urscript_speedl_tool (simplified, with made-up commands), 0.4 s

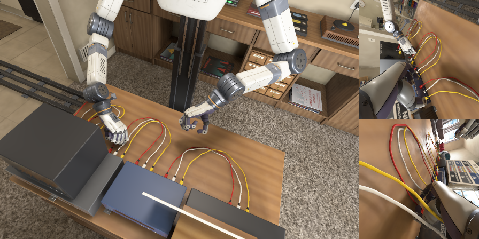R -195 765 437, -17 84 -51, 94 -2 -35, 6, tips 18 32 107, 18 63 108, 6 44 74, -10 40 66, -21 39 59. L 116 631 424, -3 84 -54, 96 -13 -25, 18, tips 16 -24 107, 17 -70 108, 6 -44 75, -10 -40 66, -22 -39 59. Camera 1572, 8 79 61, 99 -10 0

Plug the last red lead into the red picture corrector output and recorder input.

right: speedl(in_tool([0.009, -0.004, 0.008, 0.02, -0.02, -0.03]), a=5)
right: rq_move(239)
right: set_thumb([0.000, 0.000, 0.000])
right: set_index([0.000, 0.000, 0.000])
right: set_middle([0.000, 0.000, 0.000])
right: set_ring([0.000, 0.000, 0.000])
right: set_little([0.000, 0.000, 0.000])
left: speedl(in_tool([0.039, 0.128, -0.051, 0.01, 0.01, -0.11]), a=5)
left: rq_move(207)
left: set_thumb([0.000, 0.000, 0.000])
left: set_index([0.000, 0.000, 0.000])
left: set_middle([0.000, 0.000, 0.000])
left: set_ring([0.000, 0.000, 0.000])
left: set_little([0.000, 0.000, 0.000])
